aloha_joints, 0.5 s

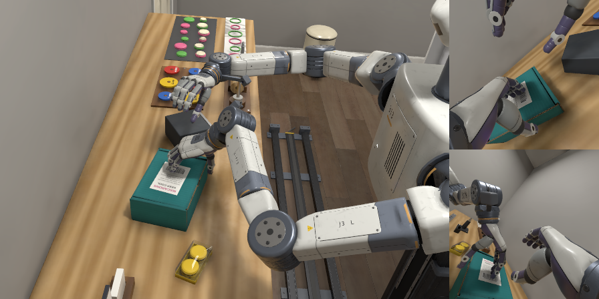R joints 43 63 -46 85 -19 52 89, 583 -255 212, 32 72 -61, 25 56 79, 70, tips 15 4 124, 21 89 125, 4 89 125, -13 89 122, -28 91 109. L joints 64 -2 -74 83 27 -81 67, 562 -165 99, 2 -9 -100, -98 20 -4, 79, tips 15 0 124, 21 -94 125, 4 -94 125, -13 -94 122, -28 -95 107. Torso joints 777. Camera 510 754 893, -3 -78 -62, -100 -2 7
[1.110, -0.034, -1.289, 1.445, 0.475, -1.421, 1.169, 0.82, 0.015, 0.000, 0.124, 0.021, -0.094, 0.125, 0.004, -0.094, 0.125, -0.013, -0.094, 0.122, -0.028, -0.095, 0.107, 0.747, 1.097, -0.800, 1.486, -0.340, 0.899, 1.555, 0.73, 0.015, 0.004, 0.124, 0.021, 0.089, 0.125, 0.004, 0.089, 0.125, -0.013, 0.089, 0.122, -0.028, 0.091, 0.109, 0.777]

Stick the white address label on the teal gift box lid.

[1.108, -0.029, -1.292, 1.449, 0.477, -1.416, 1.172, 0.83, 0.015, 0.000, 0.124, 0.021, -0.094, 0.125, 0.004, -0.094, 0.125, -0.013, -0.095, 0.122, -0.027, -0.095, 0.107, 0.746, 1.094, -0.801, 1.483, -0.341, 0.900, 1.553, 0.73, 0.015, 0.004, 0.124, 0.021, 0.090, 0.125, 0.004, 0.088, 0.125, -0.013, 0.089, 0.121, -0.028, 0.091, 0.109, 0.778]
